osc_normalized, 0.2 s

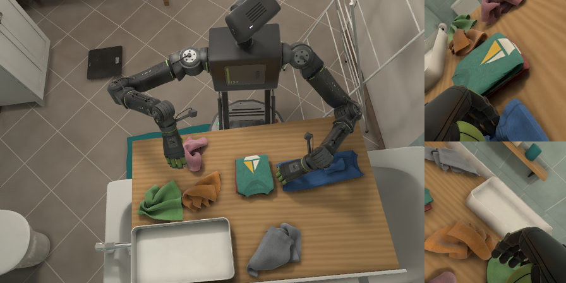R 423 -259 1025, 1 0 -100, 98 20 1, 60, tips 15 9 124, 21 84 125, 4 84 125, -13 85 122, -28 87 109. L 458 163 867, 0 -1 -100, -17 99 -1, 24, tips 15 -27 124, 21 -66 125, 4 -65 125, -13 -65 122, -28 -69 109. Base. Camera 861 1 2248, -37 -11 -92, -1 99 -11

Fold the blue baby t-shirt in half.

[0.000, 0.000, 0.000, 0.000, 0.000, 0.000, -0.25, 0.000, 0.000, 0.000, 0.000, 0.000, 0.000, 0.000, 0.000, 0.000, 0.000, 0.000, 0.000, 0.000, 0.000, 0.000, 0.000, 0.020, 0.000, 0.000, 0.000, 0.000, 0.64, -0.001, -0.017, -0.001, 0.000, 0.020, 0.000, 0.000, 0.018, -0.001, 0.000, 0.024, 0.000, -0.001, 0.021, 0.000, 0.000, 0.000, 0.000]
